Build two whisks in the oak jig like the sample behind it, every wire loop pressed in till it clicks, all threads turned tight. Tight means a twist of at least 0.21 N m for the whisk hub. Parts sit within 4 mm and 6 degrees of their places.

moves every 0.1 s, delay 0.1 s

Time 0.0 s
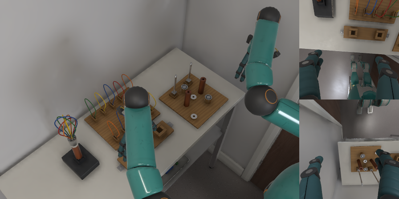C553 R598725462500600501431501427126t500425646i512574647m488574647e583687392 L492732382501600500568499573126t500575645i512426647m488426647e504686309

hold
R500497500 L500497500
R501491500e497501503 L500491500e497502500
R501483499e496499505 L501483500e495499501
R500477499501500501500e498493504 L500477499501500501500e497491501
R501473500e501489505 L500472499e500488502
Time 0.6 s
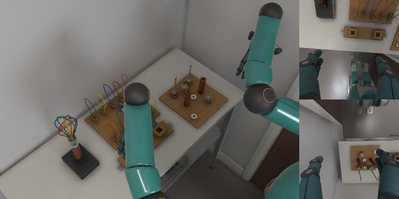C553 R599718462500600502431501427126t500425646i512574647m488574647e582685393 L492725382500600501569499573126t500575645i512426647m488426647e503684310

R501474500e502487505 L501473499e501487503
R501476500e502485503 L501475500e502484502
R500476500500500501500e503483502 L500475500e504481501
R500475499e504483501 L501475500500500501500e505479501
R501476499e505483501 L501476499e506479500
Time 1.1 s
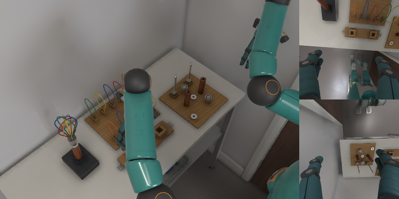C553 R599703462498600502431501427126t500425646i512574647m488574647e584677395 L492710382499600501569499573126t500575645i512426647m488426647e505675311

R501477500e506483500 L501477500e508478500
R500481500e507486500 L500481500e507480500
R500483500500500500500e507488501 L500483500e509483502
R499483501e509489501 L499484500500500499500e510484503
R499490502500500499500e510490500 L499492501e512487505
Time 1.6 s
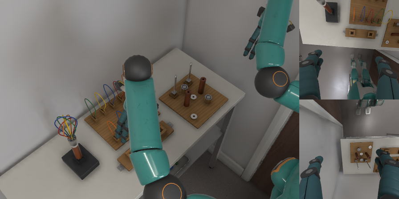C553 R599692462499600502432501427126t500425646i512574647m488574647e588669396 L492698381500600501569499573126t500575645i512426647m488426647e510664312

R498499502499500499500e509494499 L498501502499500499500e510494506
R498505502499500499500 L498506502499500499500e504501505
hold
hold
hold
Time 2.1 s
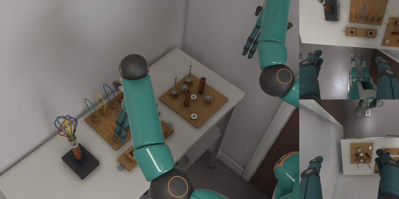C553 R598693463501600501432501427126t500425646i512574647m488574647e590668396 L491700382501600500569499573126t500575645i512426647m488426647e512664314

hold
L509499492e497495487
L518499483e494491473
L527498473500500501500e492493465
L534499467e493495460
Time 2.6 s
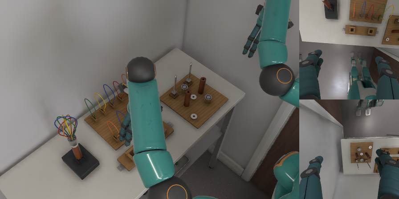C553 R598693463500600501432501427126t500425646i512574647m488574647e590668396 L499700375500600500569500573126t500575645i512426647m488426647e510661304

L536499466
R500500500 L534500468500500500500
L528501474
L522499479
L515499486
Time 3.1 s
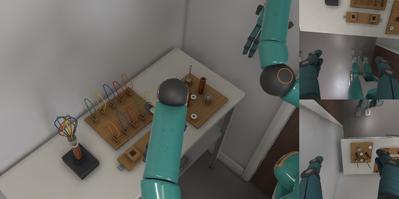C553 R598693463500600501432501427126t500425646i512574647m488574647e590668396 L515700360499600500569500573126t500575645i512426647m488426647e508660288

L509499492
L504499496500500500500
hold
hold
hold
B501501500
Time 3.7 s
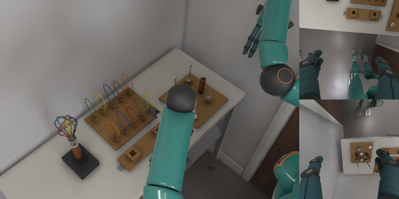C553 R598693463500600501432501427126t500425646i512574647m488574647e590668396 L518700357499600500569500573126t500575645i512426647m488426647e508660285

B504504500
B508508500
L498501500 B512512500
B515516499
B519521499
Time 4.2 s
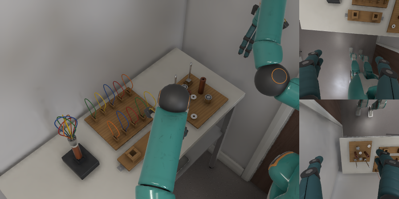C553 R592693462500600501431501427126t500425646i512574647m488574647e583668395 L511700357499600500569500573126t500575645i512426647m488426647e501660285

B523524499
B526527500
B528530500
B531532499
B533534499
